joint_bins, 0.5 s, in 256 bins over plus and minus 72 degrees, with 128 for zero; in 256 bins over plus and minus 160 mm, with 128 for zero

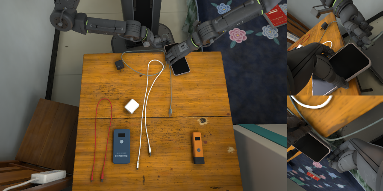R joints 2 38 -67 123 35 -42 153, 214 60 661, 3 100 -8, 2 -8 -100, 1, tips 14 32 104, 20 46 105, 5 46 105, -9 36 47, -18 36 42. L joints 76 46 -123 121 64 -24 -5, 307 70 668, -6 0 -100, -4 100 0, 74, tips 13 6 105, 18 -81 105, 4 -81 105, -10 -82 102, -23 -75 92. Torso joints 611. Base. Camera 769 -194 1551, -33 8 -94, 23 97 0

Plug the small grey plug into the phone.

128 128 128 128 129 128 128 0 128 128 128 128 128 128 128 128 128 128 128 128 128 128 128 128 128 128 128 128 128 128 186 128 128 128 128 128 128 128 128 128 128 128 128 128 128 128 128 128 128 128
